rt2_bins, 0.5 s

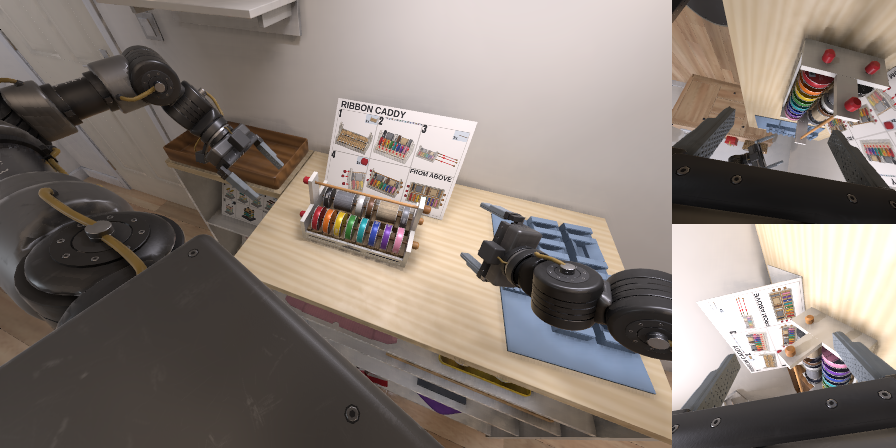R 564 31 193, 63 62 -46, -47 -17 -87, 110. L 362 479 234, 24 -66 -71, 94 34 0, 110. Base. Head 40 50. Camera 108 49 625, 49 41 -77, 64 -77 0

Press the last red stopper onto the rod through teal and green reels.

0 128 128 128 128 128 128 0 127 128 129 128 128 128 0 128 128 128 128 128
